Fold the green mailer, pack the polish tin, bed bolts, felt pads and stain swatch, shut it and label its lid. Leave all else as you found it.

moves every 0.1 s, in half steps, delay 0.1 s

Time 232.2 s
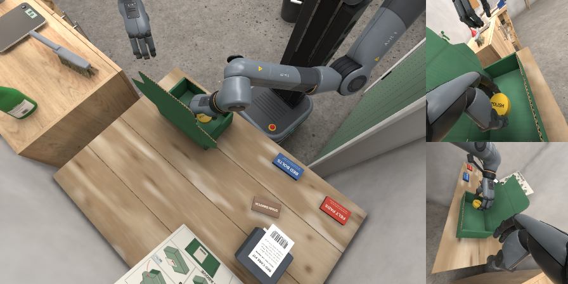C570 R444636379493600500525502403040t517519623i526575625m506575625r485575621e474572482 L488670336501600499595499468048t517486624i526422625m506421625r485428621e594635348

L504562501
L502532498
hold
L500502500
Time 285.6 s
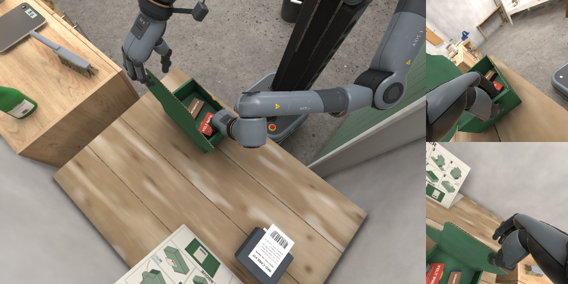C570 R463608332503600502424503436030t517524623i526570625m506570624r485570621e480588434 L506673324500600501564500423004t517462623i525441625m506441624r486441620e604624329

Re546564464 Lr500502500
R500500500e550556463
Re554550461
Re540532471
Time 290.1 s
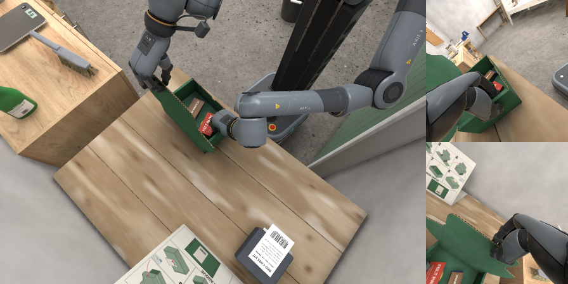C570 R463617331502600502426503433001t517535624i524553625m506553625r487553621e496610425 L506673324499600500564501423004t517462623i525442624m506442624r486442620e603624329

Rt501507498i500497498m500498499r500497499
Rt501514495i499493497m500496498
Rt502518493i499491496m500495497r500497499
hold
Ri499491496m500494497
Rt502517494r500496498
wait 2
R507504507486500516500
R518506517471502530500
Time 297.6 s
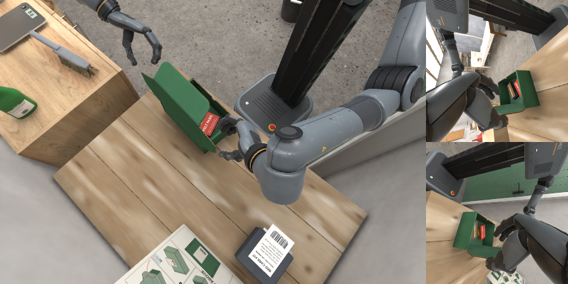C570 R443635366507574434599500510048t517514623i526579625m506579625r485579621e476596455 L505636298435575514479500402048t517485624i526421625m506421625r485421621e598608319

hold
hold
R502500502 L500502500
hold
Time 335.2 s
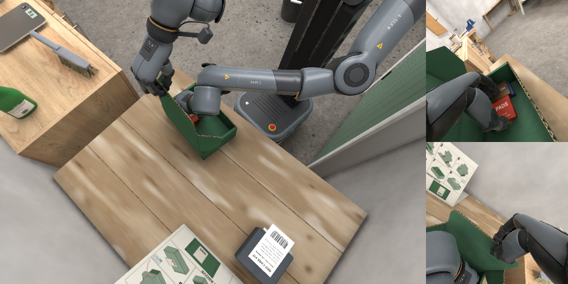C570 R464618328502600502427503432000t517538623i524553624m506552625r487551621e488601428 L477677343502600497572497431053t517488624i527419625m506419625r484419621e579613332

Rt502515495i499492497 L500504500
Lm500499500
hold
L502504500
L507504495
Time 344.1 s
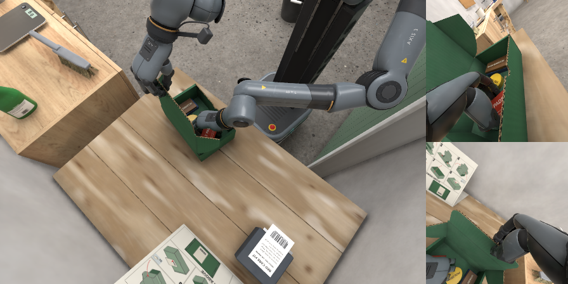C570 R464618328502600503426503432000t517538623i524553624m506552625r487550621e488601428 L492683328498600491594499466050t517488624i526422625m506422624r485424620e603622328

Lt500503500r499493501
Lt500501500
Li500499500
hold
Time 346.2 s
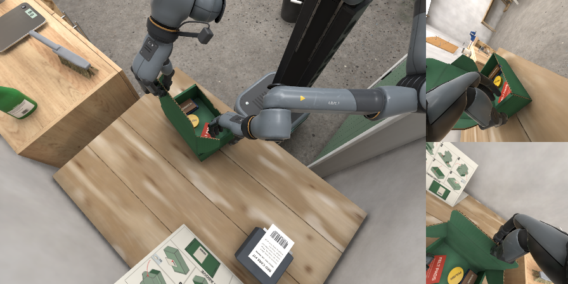C570 R464618328502600502426503432000t517538623i524553624m506552625r487550621e488601428 L506669315473594480567504426038t517481624i526426625m506426624r485426621e620612319

L498528500
hold
hold
hold
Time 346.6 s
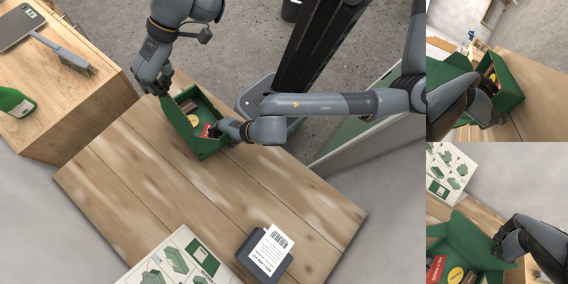C570 R464618328502600503426503432000t517538623i524553624m506552625r487550621e488601428 L505674315473594480567504426038t517481624i526426625m506426624r485426621e619615320

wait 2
Lt500495500i500505500m500504500r500506500
hold
Lt500495500i500505500m500504500r501506500
Lt500496500i500505500m500504500r501506500
Lt499496500i500505500m500504500r501506500
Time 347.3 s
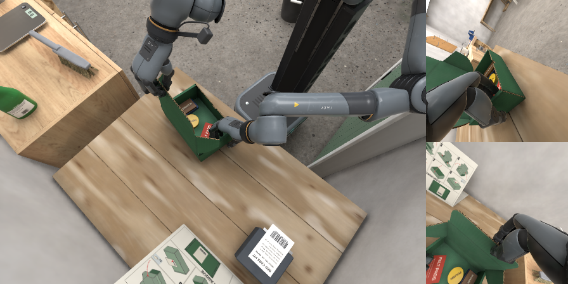C570 R464618328502600503426503432000t517538623i524553624m506552625r487550621e488601428 L505674315473594480568504426030t517476624i526430625m506430624r485431621e619615320

Lt499496500i500505500m500504500r501506500
Lt500496500i499505500m500504500r501506500
Lt500495500i499505500m500504500r500501499
L502500500t500495500i499505500m500504500
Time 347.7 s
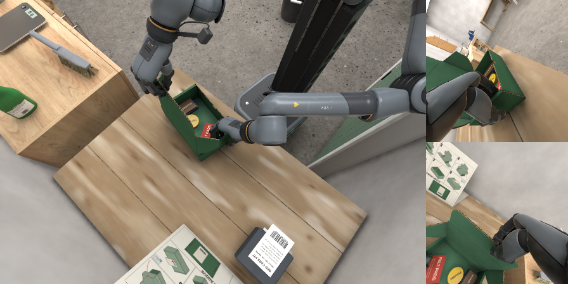C570 R464618328502600502426503432000t517538623i524553624m506552625r487550621e488601428 L505674315473594480567504426020t517472624i525436625m506435624r486437622e619615320

Lt500495500i499506500m500505500r500499499
Lt500495500i499506500m500505500
Lt500495500i500501500m500500501
Lt500495500m500499500
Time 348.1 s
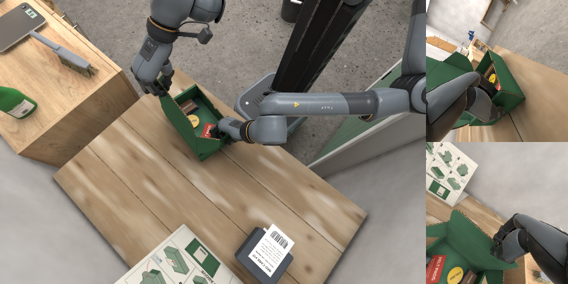C570 R464618328502600502426503432000t517538623i524553624m506552625r487550621e488601428 L505674315473594480567504426008t517466624i524442625m506440625r486437621e619615320

Lt501494498i499506498m500503499
Lt502484494i499514495m500507497r500502499
Lt503474488i498520492m500511495r500504499
Lt504472486i498520491
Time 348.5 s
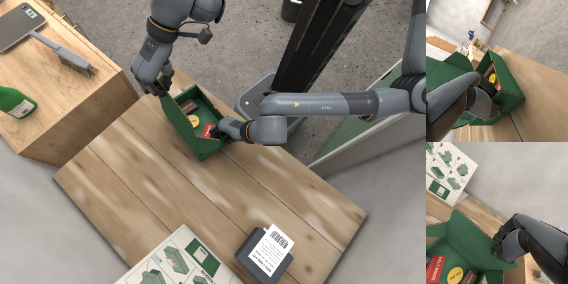C570 R464618327502600502426503432000t517538623i524553624m506552625r487550621e488601428 L505674315473594480568504426006t517463624i524443625m506440625r486437621e619615320

Lt504472487m500510496
hold
Lt505472487r500503499
Rt502515494i499490495m500496498
R501498504 L501500504
R501498508500498500500 L501500510
R501498510500496500500 L502500516
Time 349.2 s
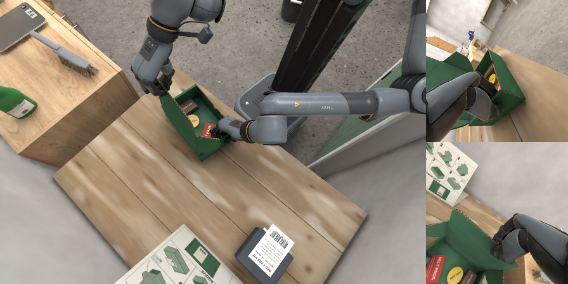C570 R464618328502600502427503432000t517538623i524553623m506552625r487550621e488602429 L505674315473594480567504426004t516463623i524444625m506441624r486438620e619615321

R502498512500494500500 L503500519
R502498512 L504498517
R502500512500496500500 L502498516498498500500
R500500512500496500500 L502500516
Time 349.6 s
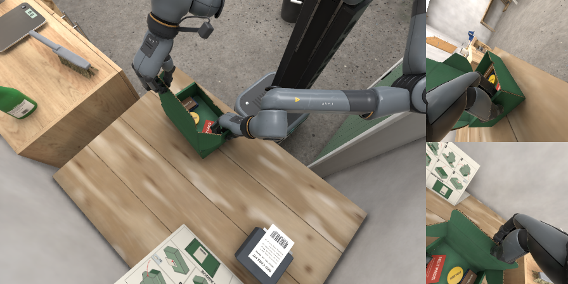C570 R465618330502600502429503430000t517538623i524553623m506552625r487550621e487603431 L506674319473594480568504427004t516463623i524444625m506441624r486439620e620615321

R503498510500496500500 L502500516
R501500508 L502500514
R501500504500498498500
hold
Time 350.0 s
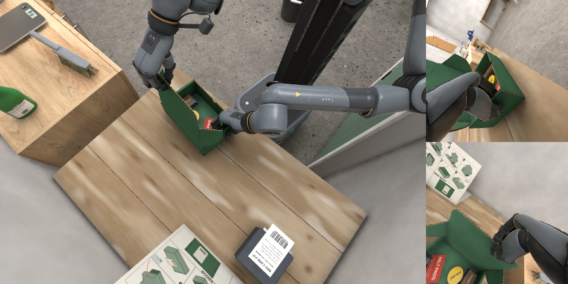C570 R465618332502600502430503428000t517538623i524552623m506552625r487550621e487604433 L506674322473594479568503427004t517463623i524444625m506442624r486439620e621616321

hold
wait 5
L500502500
L500508500
L500512500
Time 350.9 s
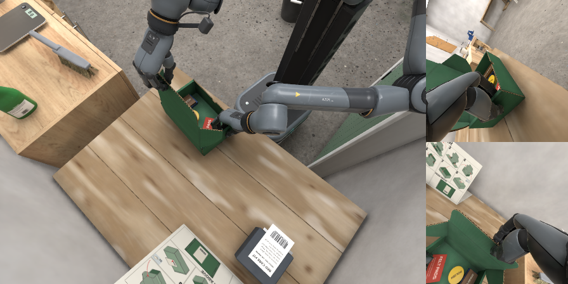C570 R465618332503600503431504428000t517538623i524553623m506552625r487550621e487604433 L506674322473594479568503427004t517463623i524444625m506442624r486439620e621616322

L502516500
L502516500
L502516500
hold
hold
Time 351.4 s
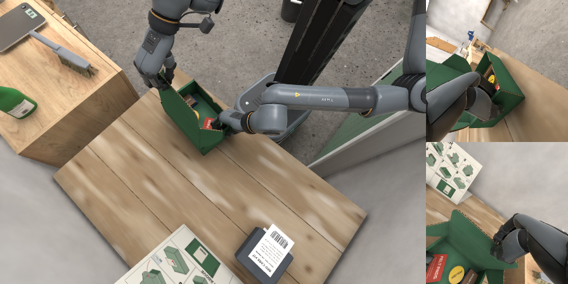C570 R465618332502600503431504428000t517538623i524553623m506552625r487550621e487604433 L506675322472594479568504427004t516463623i524444625m506442624r486439620e621617322

R505500505490502511500
R510500512483506520500
R516502514478506523500
R514504514478506523500
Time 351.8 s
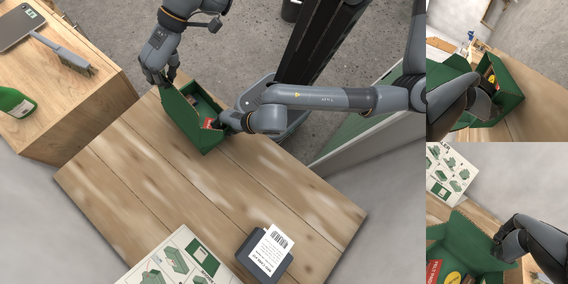C570 R467618334493600494429491430000t517538623i524553623m506552625r487550621e487607437 L506675322472594479568504427004t516463623i524444625m506442624r486439620e621617322

R514504512478506523500
R514504512478508523500
R512506512478506523500
R511506510478506523500
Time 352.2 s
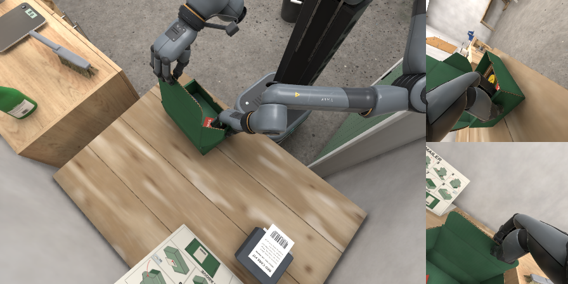C570 R470619336474594479430467437000t517538623i524552623m506552625r487551621e488615445 L506675322472594479568504427004t516463623i524444625m506442624r486439620e621617322

R509506507477504523500
R505508507477502523500t501515495i499491497m500495498r500496498e505518535
R503510505478502525500e503514533
R502510502480500523500
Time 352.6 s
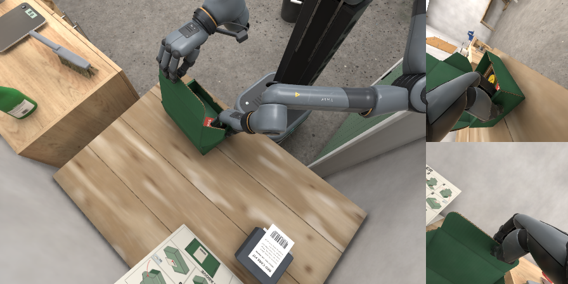C570 R471619338457583464437444446000t517538623i524552624m506552625r487552622e490620453 L506675322472594479568504427004t516463623i524444625m506442624r486439620e621617322

R500510502483500518500
R498510500488500514500 L502518500
hold
R496508497 Lt506472487i498519492
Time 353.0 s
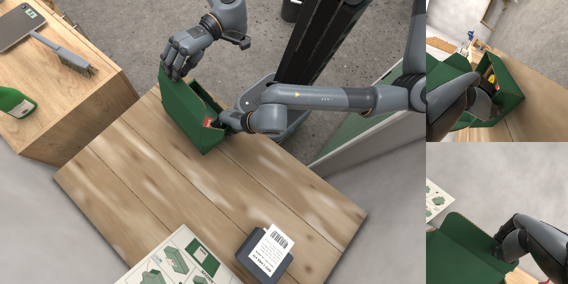C570 R472619338447572455446431453000t517538623i524552624m506552625r487553622e491622457 L506675322472594478568504427004t516463623i524444625m506442624r486439620e621617322

R494506497500502500500
hold
hold
R494516499490502511500
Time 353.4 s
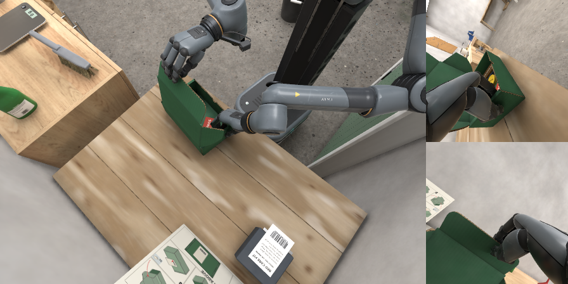C570 R472620338446572455446430453000t517538623i524552624m506552625r487553622e491622458 L506675322472594479568504427004t516463623i524444625m506442624r486439620e621617322

R492526499479504521500
R490534499476504527500e510512512
R486538496476504529500e507506505
R483542493476502529500e507506497
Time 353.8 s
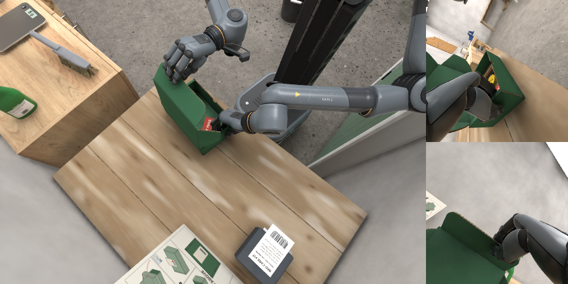C570 R472623338433551446461414467000t517538623i524552624m506552625r487553622e493625460 L506675322472594479568504427004t516463623i524444625m506442624r486439620e621617322

R483544493476502527500e506506489
R483550493476502527500e505504479
R481552493478502525500
R483548493483500520500t502514495m500494497
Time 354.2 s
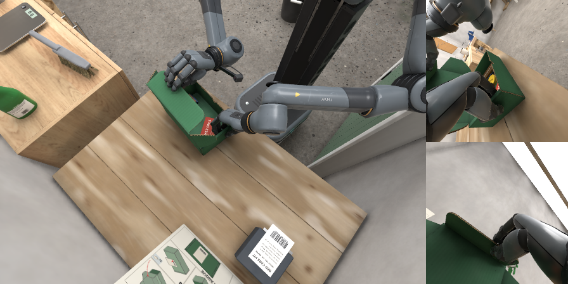C570 R470629336426528439478404482000t517538623i524552624m506552625r487552621e494625457 L506675322472594479568504427004t516463623i524444625m506442624r486439620e621617322

R486538496490500513500
R488524498495502505500
hold
hold
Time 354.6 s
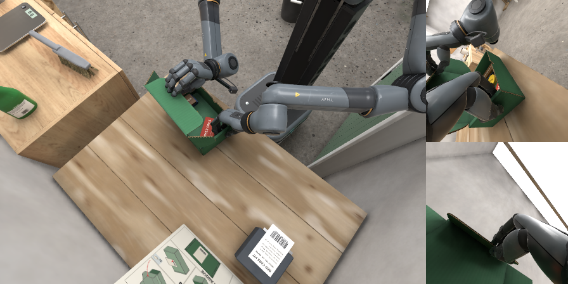C570 R469634336424517438487401489000t517537624i524552624m506552625r487551621e496626453 L506675322472594479568504427004t516463623i524444625m506442624r486439620e621617322

hold
R495492505510500487500
R500476512518500476500
R504468515522502473500
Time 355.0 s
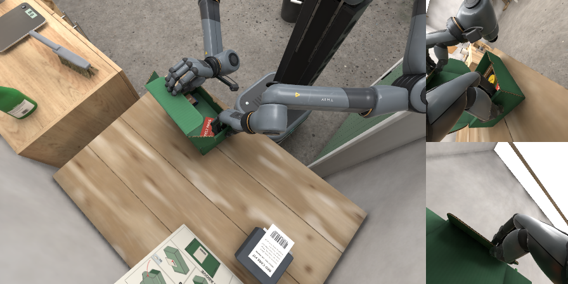C570 R470632336425523438482403485000t517537624i524551624m506552625r487551621e495626454 L506675322472594479568504427004t516463623i524444625m506442624r486439620e621617322

R502470514522502473500
R499474510520502473500
R497478508520502475500
R495484507517502478500
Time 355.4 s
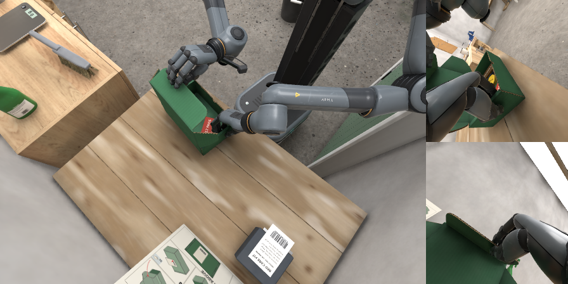C570 R472627338432546444464411471000t517537624i524551623m506552625r487551621e495627461 L506675322472594479568504427004t516463623i524444625m506442624r486439620e621617322

R495490505512500484500
R493496503
R492500503503502496500
R492502503
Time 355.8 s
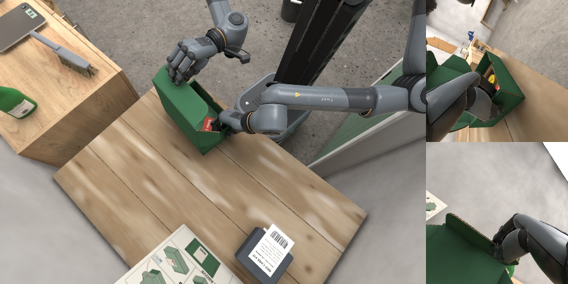C570 R473625339437557447456418464000t517537624i524551624m506552625r487551621e495627461 L506675322472594479568504427004t516463623i524444625m506442624r486439620e621617322

hold
hold
R496502499500500500500
Lt507472487
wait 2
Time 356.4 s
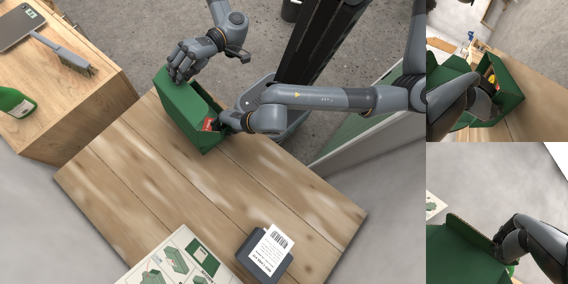C570 R473625339437557447457417464000t517537624i524551624m506552625r487551621e495627461 L506675322472594479568504427004t517463623i524444625m506442624r486439620e621617322

R498502498500500500500
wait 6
R498502498
hold
Rt501509497i500496498m500497498r500499499
Rt500501500i500499500m500499500r500499500
Rt500499500i500501500m500501500r500501500
Rt500499500i500502500m500502500r500502500
Rt500498500i500502500m500503500r500503500
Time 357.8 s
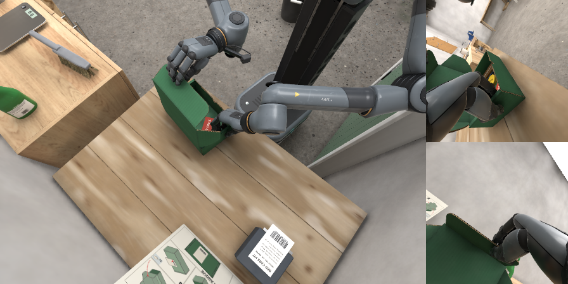C570 R473624339437556447457417464002t517534624i524552624m506553625r487552621e495627461 L506675322472594479568504427004t517463623i524444625m506442624r486439620e621617322

Rt500498500i500503500m500503500r500503500
Rt500493500i501509501m500511500r499508500
Rt500488500i501515501m500511499r499512500
Rt500484500i502519501m500515500r499516500
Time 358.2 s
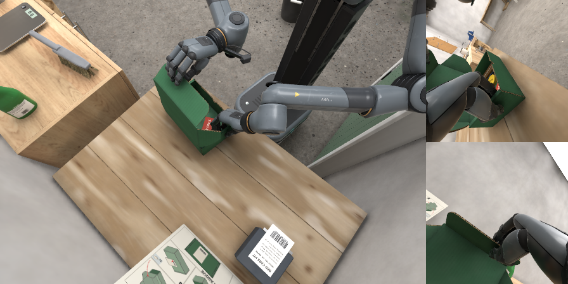C570 R473625339437556447457417464012t517531624i525558624m506559625r486558621e495627461 L506675322472594479568504427004t517463623i524444625m506442624r486439620e621617322

Rt500482500i502519500m500515500r498517500
Rt500488500i501514500m500515501
Rt500494500m500511500r499511500
hold
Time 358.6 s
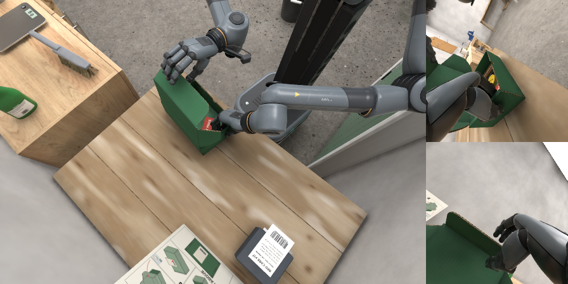C570 R473625339437556447457417464049t517513624i526579625m506577625r485576621e495627461 L506675322472594479568504427004t517463623i524444625m506442624r486439620e621617322

hold
hold
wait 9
R507492509500502500500
R530470531
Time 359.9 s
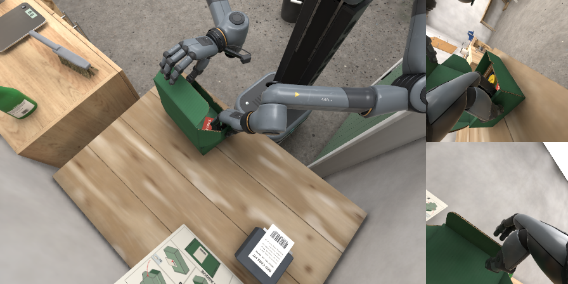C570 R473624340437556447457417464052t517512624i527581625m506581625r484581621e495627462 L506675322472594479568504427004t517463623i524444625m506442624r486439620e621617322

R546466547503500494500
R551486552508498487500e509510536
R546516549511496479500e513510538
R536544542514494472500e517510539
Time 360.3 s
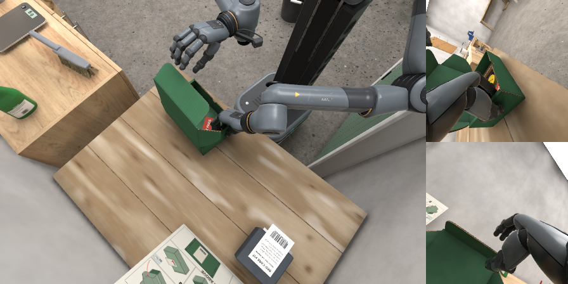C570 R482619348439560448453420462052t517512624i527581625m506581625r484581621e497629467 L506675322472594479568504427004t517463623i524444625m506442624r486439620e621617322

R527558534516494470500e517510537
R522562527516494470500e514506532
R517562523517494468500
R513562520517494468500
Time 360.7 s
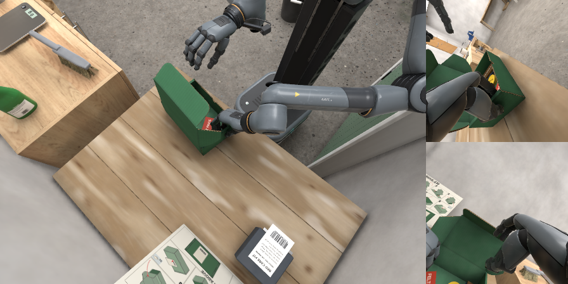C570 R490631357456577453440436452052t517512624i527581625m506581625r484581621e500631475 L506675322472594479568504427004t517463623i524444625m506442624r486439620e621617322

R512558516518496470500
R510556514520498471500
R507556509522498471500e496500497
R498554502522500471500e492496489
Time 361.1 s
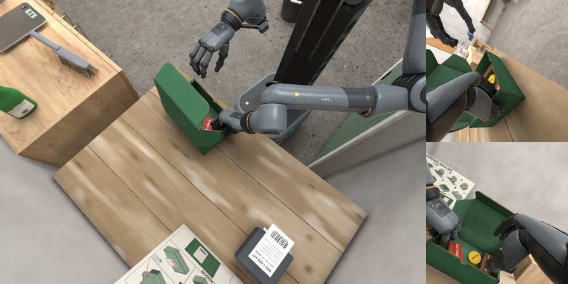C570 R494644361477590463429459443052t517512624i527581625m506581625r484581621e503632479 L506675322472594479568504427004t517463623i524444625m506442624r486439620e621617322

R488554496522500473500
R489556492522500473500
R489566492522500475500
R491580495517500478500
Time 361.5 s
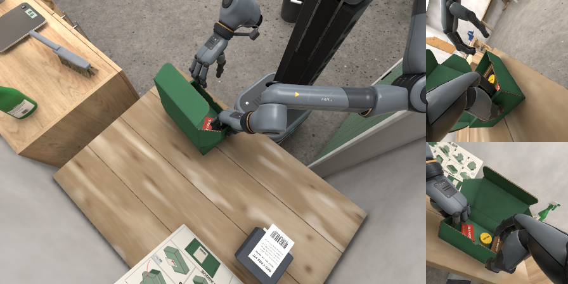C570 R493656362497598479423484438052t517512624i527581625m506581625r484581621e501631476 L506675322472594479568504427004t517463623i524444625m506442624r486439620e621617322

R494584497512500486500
R498572500507500491500e505506497
R498548498
R496520497
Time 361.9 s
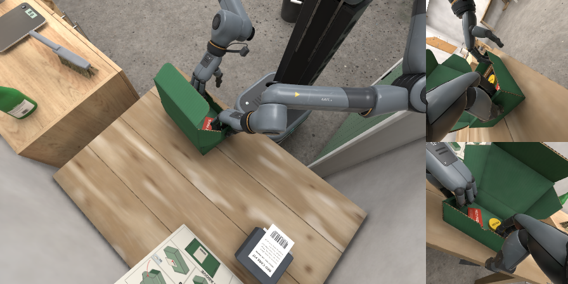C570 R493673362509599489423500437052t517512624i527581625m506581625r484581621e502633473 L506675322472594479568504427004t517463623i524444625m506442624r486439620e621617322

R500506498500500500500
hold
hold
hold
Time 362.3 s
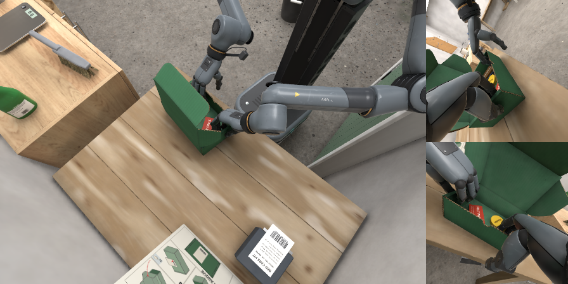C570 R493675362510599489422500437052t517512624i527581625m506581625r484581621e503633473 L506675322472594479568504427004t517463623i524444625m506442624r486439620e621617322

hold
R496502497
R494502497
hold
R498500498
hold
R498502498
R502514498
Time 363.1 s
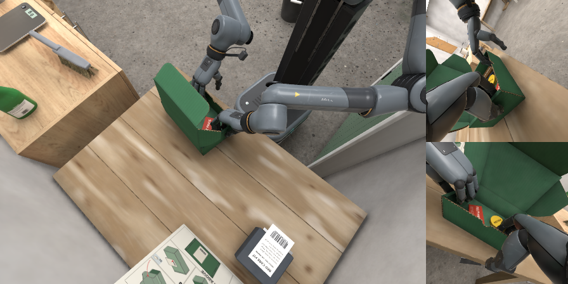C570 R493675361510599489422500437052t517512624i527581625m506581625r484581621e503633473 L506675322472594479568504427004t517463623i524444625m506442624r486439620e621617322

R508526501502500500500
R506522501
hold
R498504500
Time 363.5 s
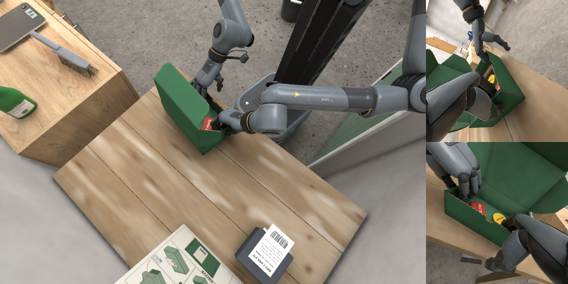C570 R494679362509599490423501437052t517512624i527581625m506581625r484581621e504634473 L506675322472594479568504427004t517463623i524444625m506442624r486439620e621617322

hold
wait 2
R498502498
R498508498
R498512498
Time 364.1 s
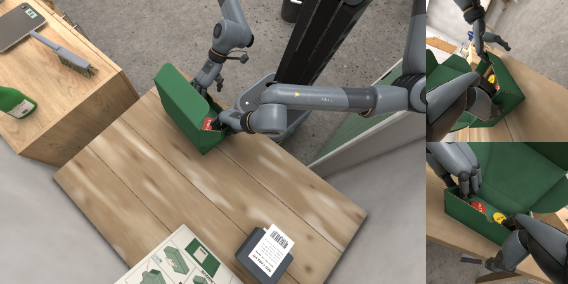C570 R494679362509599490423501437053t517512624i527581625m506581625r484581621e504634473 L506675322472594479568504427004t517463623i524444625m506442624r486439620e621617322

R498512498
R498510498
R498512498
R498510498
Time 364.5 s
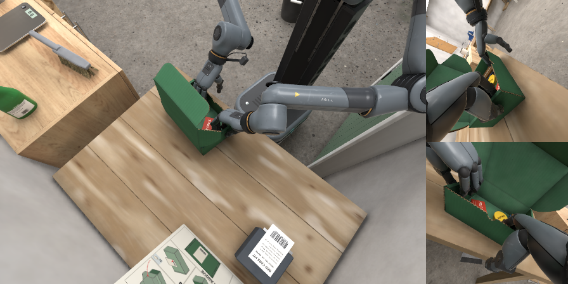C570 R494681362509599490423501437053t517512624i527581625m506581625r484581621e504634473 L506675322472594479568504427004t517463623i524444625m506442624r486439620e621617322

R498506498
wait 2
R498502498
R495502495500500500500
R491502493
